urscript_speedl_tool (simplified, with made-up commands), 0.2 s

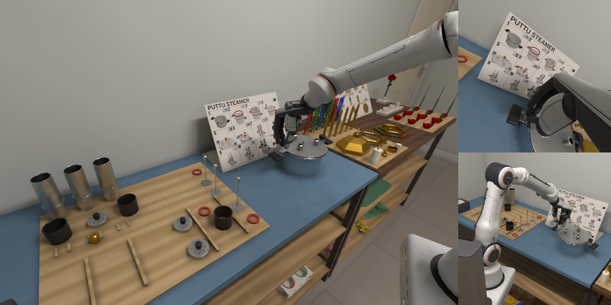R 228 412 805, 0 100 3, -35 -3 94, 17, tips 21 43 177, 34 83 178, 8 81 178, -14 61 80, -31 59 72. Base. Camera 571, 1 50 86, 100 -2 0

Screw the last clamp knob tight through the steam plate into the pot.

speedl(in_tool([-0.004, 0.007, 0.019, -0.05, 0.03, 0.01]), a=5)
rq_move(250)
set_thumb([0.000, 0.000, 0.000])
set_index([0.000, 0.000, 0.000])
set_middle([0.000, 0.000, 0.000])
set_ring([0.000, 0.000, 0.000])
set_little([0.000, 0.000, 0.000])
set_base([0.000, 0.000, 0.00])
